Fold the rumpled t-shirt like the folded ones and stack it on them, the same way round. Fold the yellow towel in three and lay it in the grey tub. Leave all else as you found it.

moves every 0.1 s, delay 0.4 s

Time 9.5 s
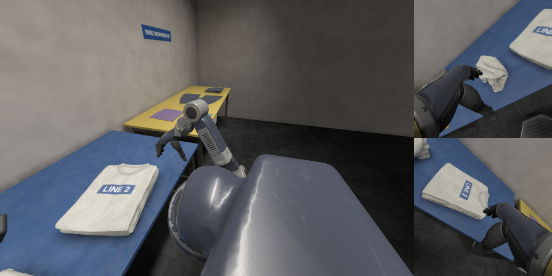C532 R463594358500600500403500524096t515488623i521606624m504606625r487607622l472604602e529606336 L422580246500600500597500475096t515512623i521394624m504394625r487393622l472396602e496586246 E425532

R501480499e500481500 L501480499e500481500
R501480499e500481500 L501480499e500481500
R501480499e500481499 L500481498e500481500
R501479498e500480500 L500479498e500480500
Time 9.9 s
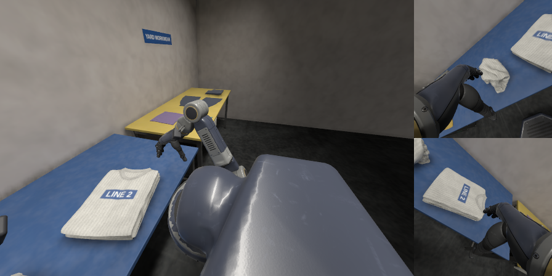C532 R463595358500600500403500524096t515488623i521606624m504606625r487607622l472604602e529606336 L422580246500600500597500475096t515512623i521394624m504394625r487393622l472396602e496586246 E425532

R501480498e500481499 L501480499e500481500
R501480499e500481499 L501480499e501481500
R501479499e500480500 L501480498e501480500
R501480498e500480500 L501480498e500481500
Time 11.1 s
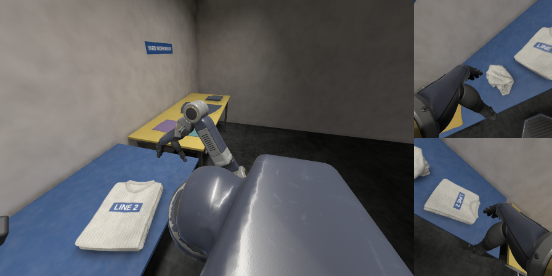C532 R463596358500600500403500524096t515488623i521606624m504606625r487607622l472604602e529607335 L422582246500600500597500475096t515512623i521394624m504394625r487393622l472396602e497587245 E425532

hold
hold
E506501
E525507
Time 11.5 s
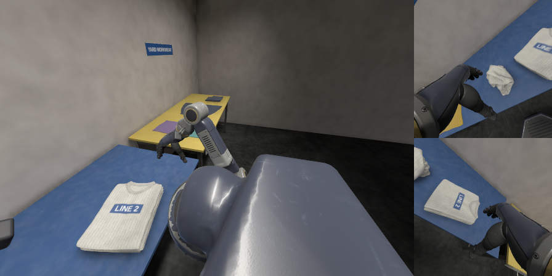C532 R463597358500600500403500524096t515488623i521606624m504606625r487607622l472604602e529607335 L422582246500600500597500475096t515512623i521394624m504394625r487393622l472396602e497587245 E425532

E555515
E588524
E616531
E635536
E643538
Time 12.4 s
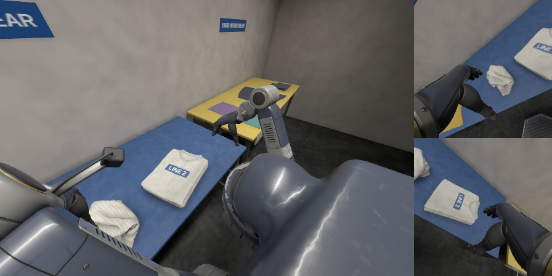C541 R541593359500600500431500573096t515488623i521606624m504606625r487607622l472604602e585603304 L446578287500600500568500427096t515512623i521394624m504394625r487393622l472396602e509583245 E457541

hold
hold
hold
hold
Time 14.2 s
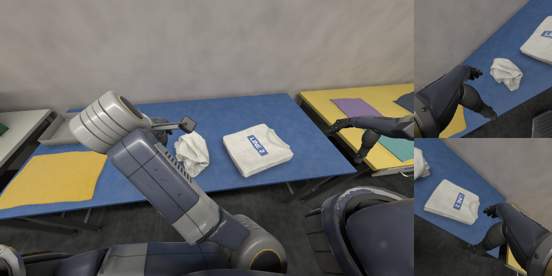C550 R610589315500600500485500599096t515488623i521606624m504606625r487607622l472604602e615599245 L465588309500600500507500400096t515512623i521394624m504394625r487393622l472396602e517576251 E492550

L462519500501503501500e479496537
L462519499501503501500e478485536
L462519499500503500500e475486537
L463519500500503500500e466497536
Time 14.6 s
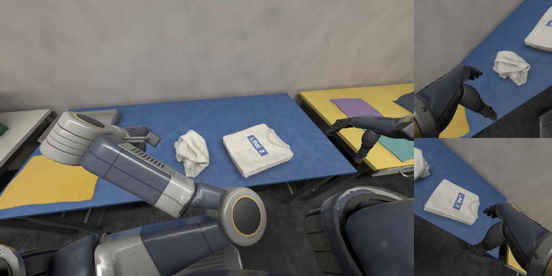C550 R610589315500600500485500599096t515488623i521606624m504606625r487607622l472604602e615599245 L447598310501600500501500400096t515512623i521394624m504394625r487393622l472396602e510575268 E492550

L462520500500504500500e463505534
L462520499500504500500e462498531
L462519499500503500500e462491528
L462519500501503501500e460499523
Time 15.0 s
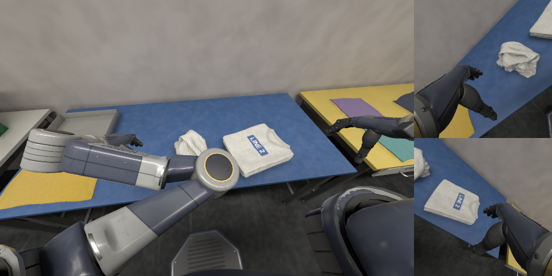C550 R610589315500600500485500599096t515488623i521606624m504606625r487607622l472604602e615599245 L430607310500600500496500400096t515512623i521394624m504394625r487393622l472396602e498571285 E492550

L465517500501503501500e462508517
L479510499500502500500e477506509
L493503498e494500503
Le501499500
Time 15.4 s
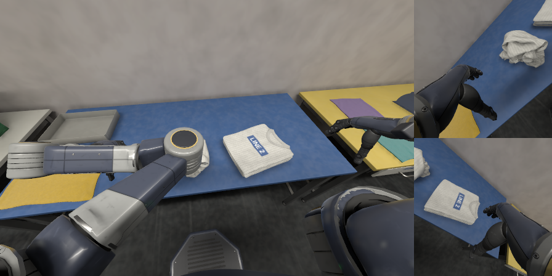C550 R610589315500600500485500599096t515488623i521606624m504606625r487607622l472604602e615599244 L415615310500600500491500400096t515512623i521394624m504394625r487393622l472396602e480570298 E492550

hold
hold
L497500499501499500500
L492497500501497501500e497505500
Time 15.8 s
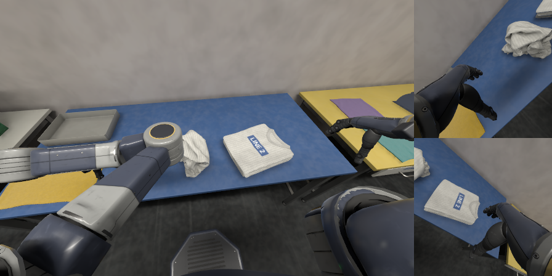C550 R611589315500600500485500599096t515488623i521606624m504606625r487607622l472604602e615599244 L408618310500600500488500401096t515512623i521394624m504394625r487393622l472396602e474571300 E492550

L486493500502496503500e495507501
L482489500504494504500e493510501
L476485501505492505500e489514501
L472482501506491507500e486517500
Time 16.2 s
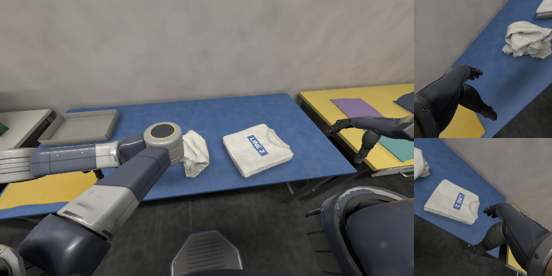C550 R610589315500600500485500599096t515488623i521606624m504606625r487607622l472604602e615599244 L407618310499600501490501400096t515512623i521394624m504394625r487393622l472396602e473572300 E492550

L469478501508490508500e484520499
L468473501509489509500e481524497
L469469501510490509500e478525496
L472467502511492510500e476527494
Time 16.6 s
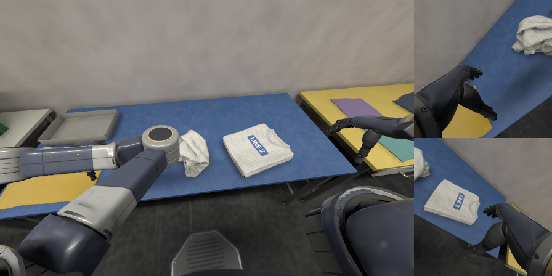C550 R610588315500600500485500599096t515488623i521606624m504606625r487607622l472604602e615599244 L397611311491599507501507400096t515512623i521394624m504394625r487393622l472396602e468578301 E492550

L476465503512494510500e475529492
L483465504512496510500e473531487
L491466506511498509500e473532484
L500471509510501507500e472532480
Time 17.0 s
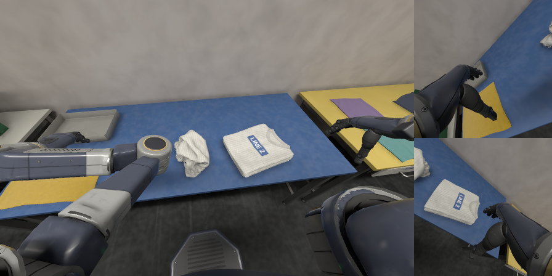C550 R611589315500600500485500599096t515488623i521606624m504606625r487607622l472604602e615599244 L383598313475595519514523404096t515512623i521394624m504394625r487393622l472396602e458589299 E492550

L508477511509505505500e472532476
L513485512506508504500e472530473
L514493512503510503500e472526472
L512501512500511503500e472522471
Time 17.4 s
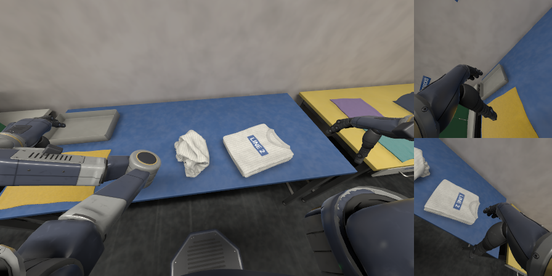C550 R611588315500600500485500599096t515488623i521606624m504606625r487607622l472604602e615599245 L378584316462587531513538409096t515512623i521394624m504394625r487393622l472396602e446602292 E492550

L507508510497511504500e472518471
L504514508495510503500e472516470
L504521507493510501500e475514468
L506527505492510498500e479513468
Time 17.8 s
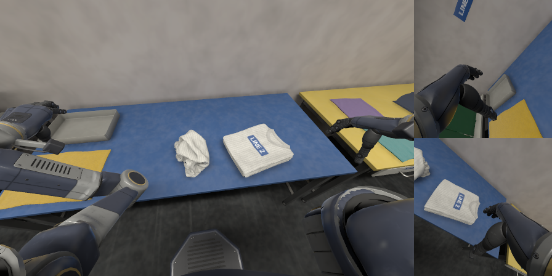C550 R611589315500600500485500599096t515488623i521606624m504606625r487607622l472604602e615599245 L384578322462583541499544410096t515512623i521394624m504394625r487393622l472396602e433614280 E492550

L507531502492509496500e483512468
L508534499492508494500e487511468
L507535496493508493500e490509469
L506536495493507493500e492508471
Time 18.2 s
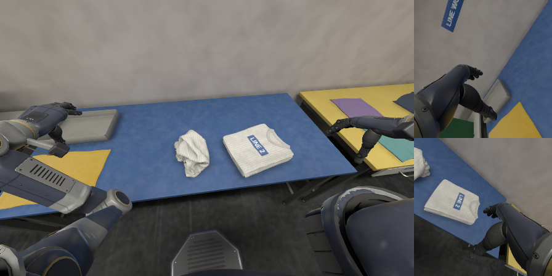C550 R611589315500600500485500599096t515488623i521606624m504606625r487607622l472604602e615599245 L387588327467586538482534408096t515512623i521394624m504394625r487393622l472396602e422620266 E492550

L505534494493505493500e493506473
L504532492493504492500e495505475
L504531492494503492500e498504478
L505528492495503492500e499504480
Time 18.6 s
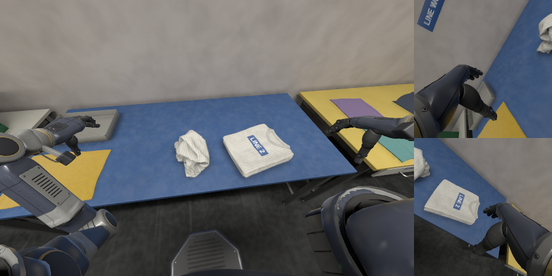C550 R611589315500600500485500599096t515488623i521606624m504606625r487607622l472604602e615599245 L390602326478592531475526407096t515512623i521394624m504394625r487393622l472396602e418625252 E492550

L505524492496502492500e500503482
L505521492497502493500e501503485
L505518493497502494500e502502488
L504514494498501495500e501502491
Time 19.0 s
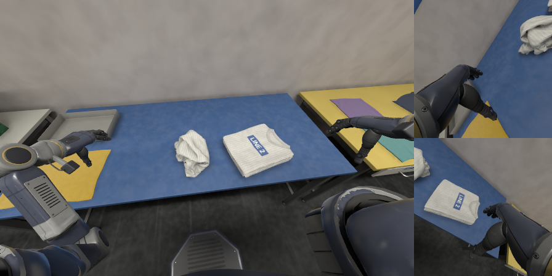C550 R611588315500600500485500599096t515488623i521606624m504606625r487607622l472604602e615599245 L393617323491597523472519406096t515512623i521394624m504394625r487393622l472396602e416627242 E492550

L503510495499500496500e501501493
L502506497499500497500e501501496
L501503498e500500498
hold
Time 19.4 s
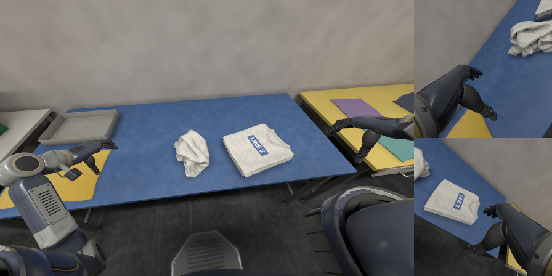C550 R611589315500600500485500599096t515488623i521606624m504606625r487607622l472604602e615599245 L396626320502598518471518406096t515512623i521394624m504394625r487393622l472396602e417628237 E492550

hold
hold
hold
hold
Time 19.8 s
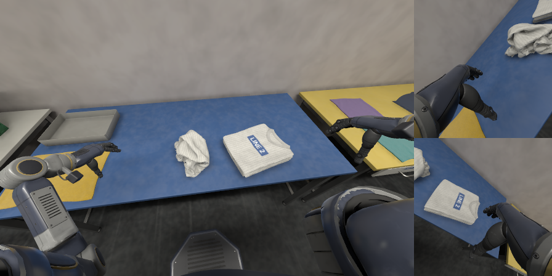C550 R611588315500600500485500599096t515488623i521606624m504606625r487607622l472604602e615599245 L397629319505598517472517406096t515512623i521394624m504394625r487393622l472396602e417628235 E492550

L499499498
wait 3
R499500500
R498501503
R495502507
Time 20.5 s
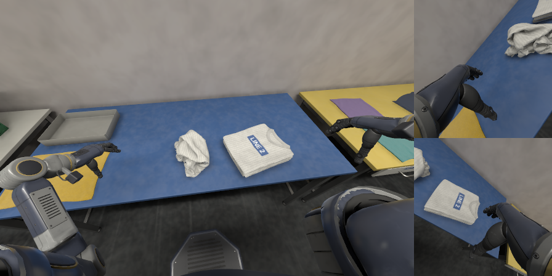C550 R611588315500600500485500599096t515488623i521606624m504606625r487607622l472604602e615599245 L397628319505598517472518406096t515512623i521394624m504394625r487393622l472396602e417628235 E492550

R492503511500500501500e497504513
R489505515e496506518
R485507520500500502500e495506520
R481508524499500502500e494506523
R477509526499500502500e491507527
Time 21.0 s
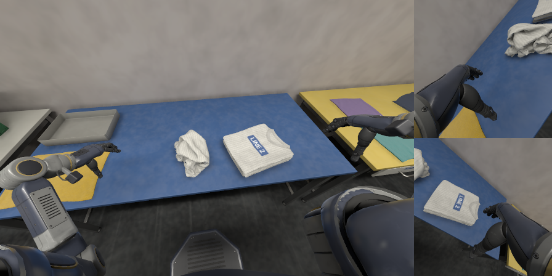C550 R608590319499600499485500599096t515488623i521606624m504606625r487607622l472604602e615600248 L397628319505598517472518406096t515512623i521394624m504394625r487393622l472396602e417628235 E492550

R473511528e488509529
R468512530499500502500e485510530
R462513530e481510531
R457515530499500501500e478511531
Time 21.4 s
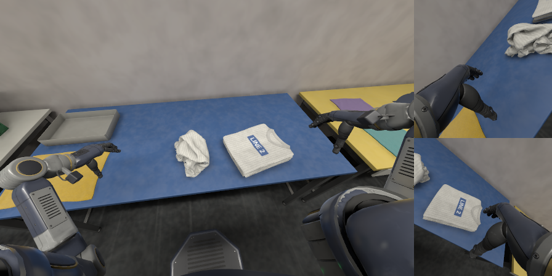C550 R600593329496600498485501599096t515488623i521606624m504606625r487607622l472604602e612602258 L397628319505598517472517406096t515512623i521394624m504394625r487393622l472396602e417628235 E492550

R452516528499499501500e475512530
R448517526499499501500e472512529
R444518523499499501500e469512526
R441518518499499500500e466512523
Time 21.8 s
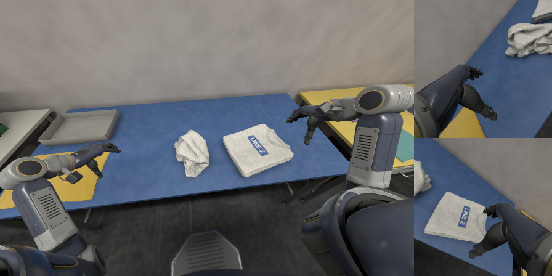C550 R584600342494600496485503599096t515488623i521606624m504606625r487607622l472604602e604607272 L397628319505598517472517406096t515512623i521394624m504394625r487393622l472396602e418628235 E492550

R438518513499498500500e464512520
R437519509500498500500e464512516
R437519504500498499500e464511512
R437517498501498499500e464510508
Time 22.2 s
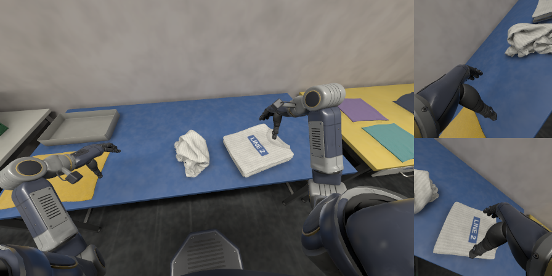C550 R559608353493600493483506598096t515488623i521606624m504606625r487607622l472604602e590612283 L397628319505598517472517406096t515512623i521394624m504394625r487393622l472396602e418628235 E492550

R439517493501498499500e465510504
R442517489501497499500e467510501
R445515486502497499500e469509499
R449514483502497498500e472508496
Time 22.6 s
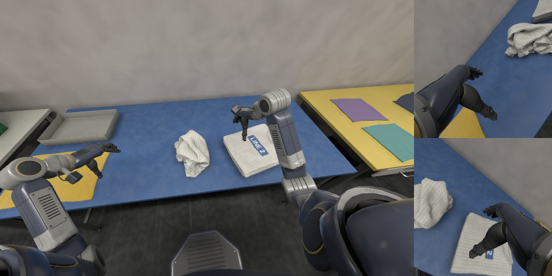C550 R527618354495600492479507598096t515488623i521606624m504606625r487607622l472604602e574617289 L397628319505598517472517406096t515512623i521394624m504394625r487393622l472396602e418628235 E492550

R454513481502497498500e475507494
R459511480503497499500e478507493
R464510480503497500500e481506493
R469509480502497500500e484505493
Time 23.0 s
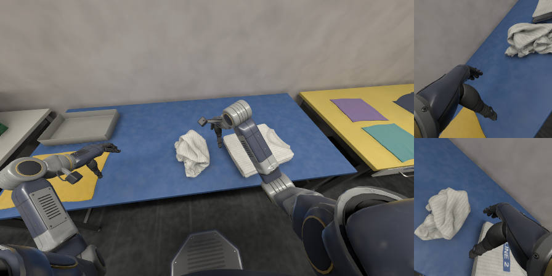C550 R503625348498600494475505597096t515488623i521606624m504606625r487607622l472604602e560621288 L397629319505598517472517406096t515512623i521394624m504394625r487393622l472396602e418628235 E492550

R475507482502497499500e487504494
R480505485e490503494
R485504488501498500500e493502495
R491503491e496502496
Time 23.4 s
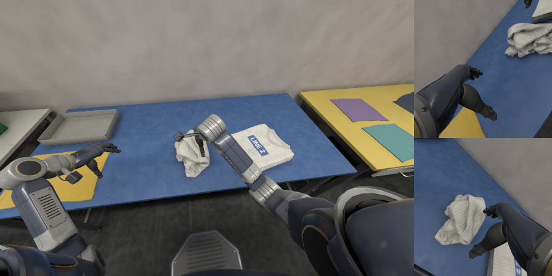C550 R487629340500600498471502596096t515488623i521606624m504606625r487607622l472604602e551624285 L397628319505598517472518406096t515512623i521394624m504394625r487393622l472396602e418628235 E492550

R496501495501499500500
R499500498
hold
hold
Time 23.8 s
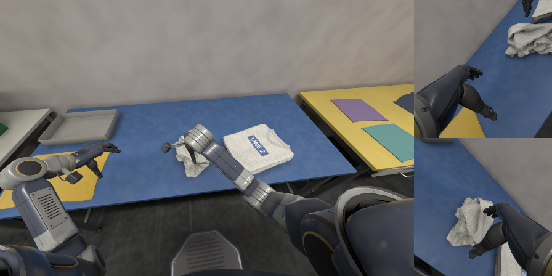C550 R482631335500600499469501595096t515488623i521606624m504606625r487607622l472604602e548625283 L397629319505598517472518406096t515512623i521394624m504394625r487393622l472396602e418628235 E492550

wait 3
R502498498
hold
R502499499
hold
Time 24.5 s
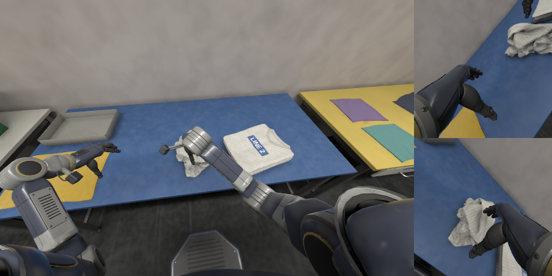C550 R481631335500600500468500595096t515488623i521606624m504606625r487607622l472604602e548625283 L397629319505598517472518406096t515512623i521394624m504394625r487393622l472396602e418628235 E492550

hold
R500512497500499500500t500503501i500497501m500496500r500496500l500498501
R498524494500497500500t500509502i500495501m500497500r500494500l500496502
R498527494500496501500t500503501i500497501m500497500r500497500l500498501
R498527494500496501500t500505500i500494500m500495500r500495500l500496502
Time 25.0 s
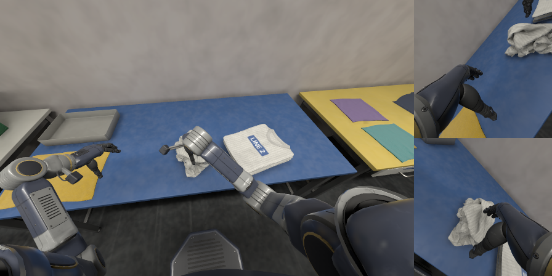C550 R481631335500600500468500595096t515488623i521606624m504606625r487607622l472604602e548625283 L397629319505598517472518406096t515512623i521394624m504394625r487393622l472396602e418628235 E492550

R498528494500497500500t500504500i500495500r500495500l500495503
R498527494501497500500t500504500m500492500 L501499499
R498527494501496500500t500504500i500496500m500495500r500495500l501495502
R498527494500496501500t500504500i500495500m500495500r500495500l501498501
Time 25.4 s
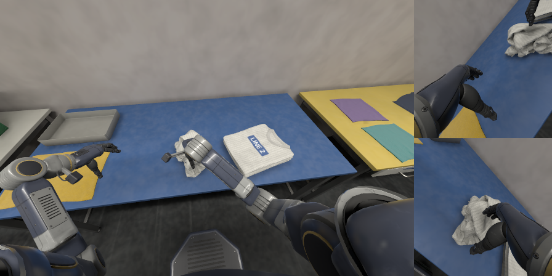C550 R480644332500600499463501593090t515495625i521598626m504601625r488600622l472600605e550629275 L397629319505598517472518406096t515512623i521394624m504394625r487393622l472396602e418628235 E492550

R498527494500497501500t500504500m500495500r500495500l500498501
R498527494500497500500t500507500i500496500m500491500r500495500l500493502
R498528494500496500500t500504500i500495500m500495500r500495500l500492502
R498526495501496500500t500503500m500495500r500495500l500496501
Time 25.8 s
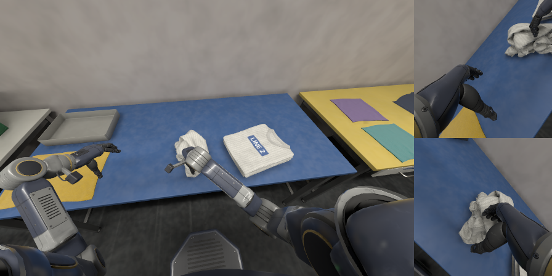C550 R479655330500600500458500591080t515500625i521593626m504595625r488594622l473595607e552631267 L397629319505598517472518406096t515512623i521394624m504394625r487393622l472396602e418628235 E492550

R499515496t500503500i500495500m500497500r500495500l500498500
Rt500503500
R501500499500500501500t500503500l500499500
Rt500509500i500495500m500497500r500494500l500495500
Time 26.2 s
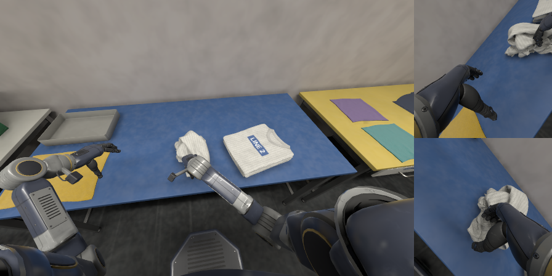C550 R477668328500600500453500588067t515505625i521587625m504587625r488587622l472588609e554633262 L397629319505598517472518406096t515512623i521394624m504394625r487393622l472396602e418628235 E492550

Rt501521498i500489499m500493499l500495500
Rt500503500i500498500m500498500r500498500l500498500
Rt500494500i500504500m500502500r500504500l500504500
hold
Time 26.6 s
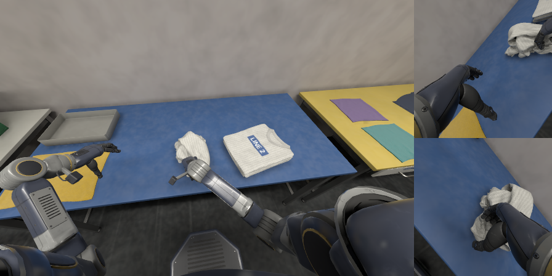C550 R477669328500600500453500588060t515509625i521584625m504584625r488584622l473586609e554633261 L397629319505598517472518406096t515512623i521394624m504394625r487393622l472396602e418628235 E492550

hold
Rl500501500
R501500500
R501501500
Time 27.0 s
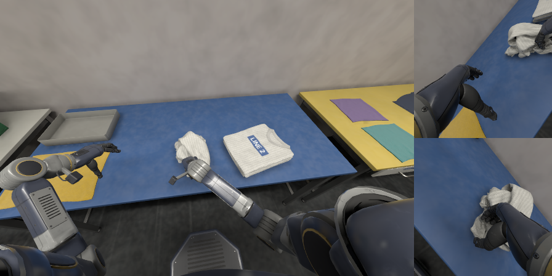C550 R477669328500600500453500588056t515512625i521583625m504583625r488584622l472586609e554633261 L397629319505598517472518406096t515512623i521394624m504394625r487393622l472396602e418628235 E492550

R501501499
hold
R501500499
R501501499
hold
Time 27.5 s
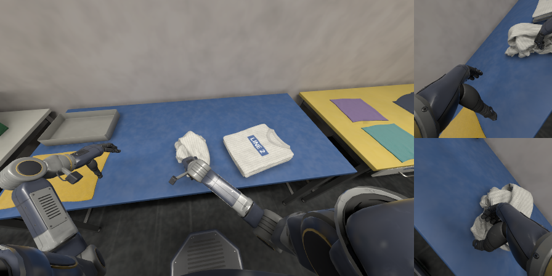C550 R477669328500600500453500588059t515510625i521584625m504584625r488585622l472587609e554633261 L397629319505598517472518406096t515512623i521394624m504394625r487393622l472396602e418628235 E492550

R501501499
hold
hold
R501501500
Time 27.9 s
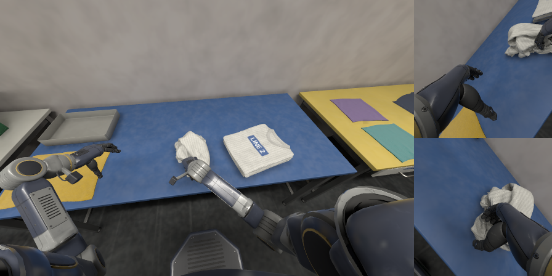C550 R477669328500600500453500588059t515510625i521584625m504584625r488585622l472587609e554633261 L397629319505598517472518406096t515512623i521394624m504394625r487393622l472396602e418628235 E492550

hold
R501500499
R501500499
R501501499
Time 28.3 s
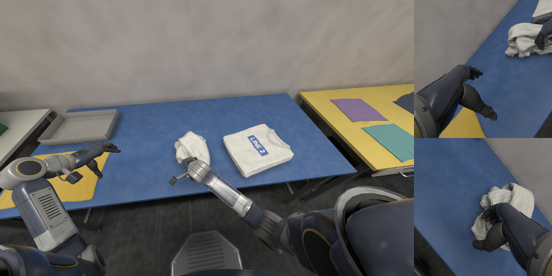C550 R477670328500600500453500588059t515510625i521584625m504584625r488585622l472587609e554633260 L397629319505598517472518406096t515512623i521394624m504394625r487393622l472396602e418628235 E492550

hold
hold
hold
R501501499
R501503499
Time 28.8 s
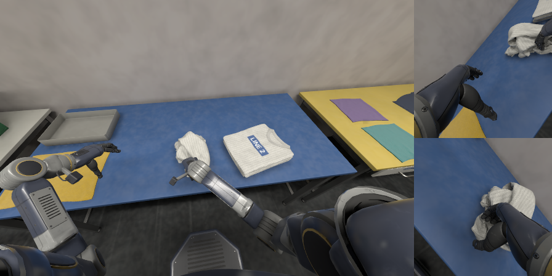C550 R477670328500600500453500588059t515510625i521584625m504584625r488585622l472587609e554633260 L397629319505598517472518406096t515512623i521394624m504394625r487393622l472396602e418628235 E492550

R501505499
R501505499
R501505499
R501505500
R501505500
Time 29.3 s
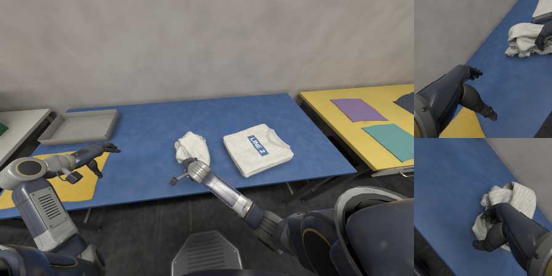C550 R477672328499600500453499588059t515510625i521584625m504584625r488585622l472587609e554633260 L397629319505598517472518406096t515512623i521394624m504394625r487393622l472396602e418628235 E492550

R501505499499500500500
R501505499
R501505499
R501505499
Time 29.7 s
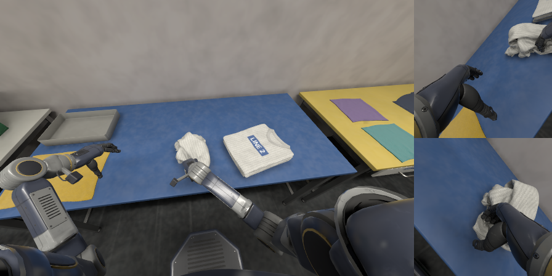C550 R477674328500600500453500588059t515510625i521584625m504584625r488585622l472587609e554633260 L397629319505598517472518406096t515512623i521394624m504394625r487393622l472396602e418628235 E492550

R501499499m500501501
hold
Rm500501501
R501501499500500500500
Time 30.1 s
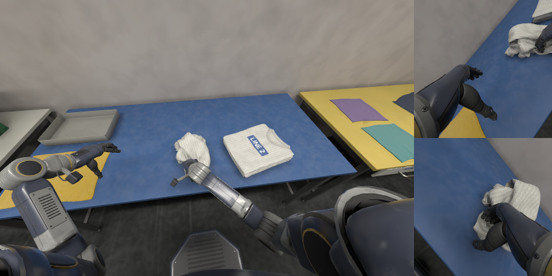C550 R477675329499600501453499588059t515510625i521584625m504583625r488585621l473587609e554633260 L397629319505598517472518406096t515512623i521394624m504394625r487393622l472396602e418628235 E492550

hold
Rm500502500
hold
Rr499500500
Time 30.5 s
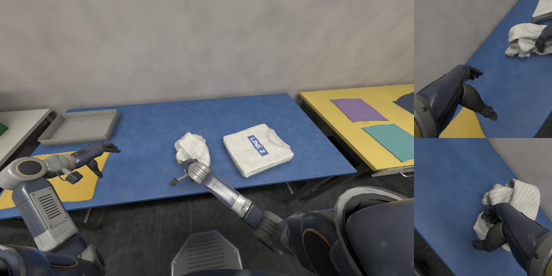C550 R477675328500600501453499588059t515510625i521584625m504584625r488585621l473587609e554633260 L397629319505598517472518406096t515512623i521394624m504394625r487393622l472396602e418628235 E492550

hold
R501501499
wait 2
R501502499t500502500i500499500m500499500r500494500l500494500
Rt500515499i500492500m500496500
Rt500503500i500498500m500499500r501496500l500497500
Rt501517497i500490499m500494499r501495500l500497500
Rt500498500i500499500m500500501r500497500l500498500
Rt500505500i500496500m500499501r500495500l500496500
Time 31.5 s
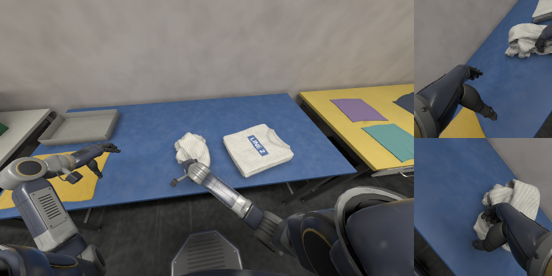C550 R477675328500600501453499588054t515513625i521582625m504583625r487582621l473582609e554633260 L397629319505598517472518406096t515512623i521394624m504394625r487393622l472396602e418628235 E492550

Rt501515497i500491499m500495500r500494500l500495500
Rt502530491i500483497m500491499
Rt504538484i499477494m500487497r500494500l500495500
Rt502524490m500489498r500493500l499494500
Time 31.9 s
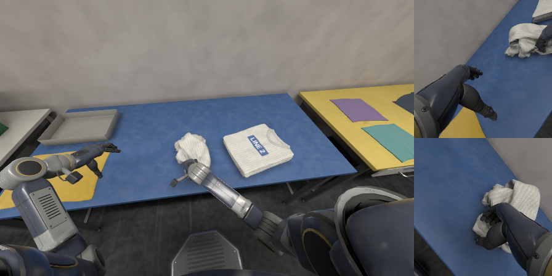C550 R477675328500600501453499588043t516521624i521577625m504580625r487579622l473580609e554633260 L397629319505598517472518406096t515512623i521394624m504394625r487393622l472396602e418628235 E492550

R501502499499500500500t501507498i500492498m500492499r500493500l499492500
Rt500500502i500494500m500497501r500494500l500493500
Rt500498502i500494499r500495500l500494500
Rt499496503i500495500m500499501r500495500l500495500
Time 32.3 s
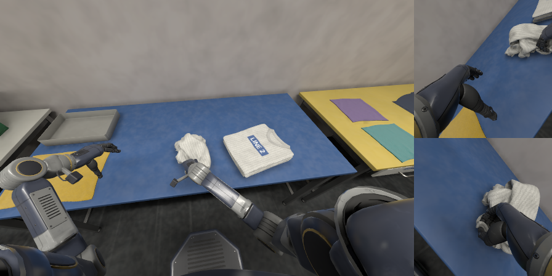C550 R477675328500600501453499588002t517549616i520562623m504570623r487572621l473574609e554633260 L397629319505598517472518406096t515512623i521394624m504394625r487393622l472396602e418628235 E492550

Rt500503500i500492498m500497500r500495500l500496500
Rm500497500
Rt502514494i500489496m500495499r500496500l500498500
Rt503524487i499482493m500492498l500498500
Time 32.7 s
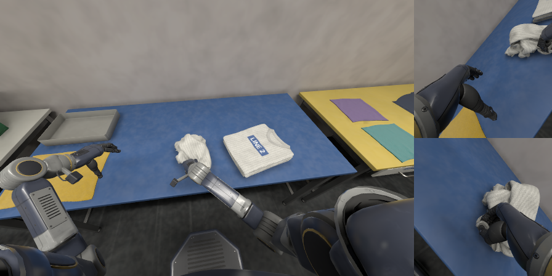C550 R477675328500600500453499588002t516546619i520561624m504565624r487565621l473565609e554633260 L397629319505598517472518406096t515512623i521394624m504394625r487393622l472396602e418628235 E492550

Rt504527483i499480491m501491497r500497500l500498500
R502501498t504528483i499478491r500497500l500498500
Rt504528482i499477490m501493497r500497500l500497500
hold
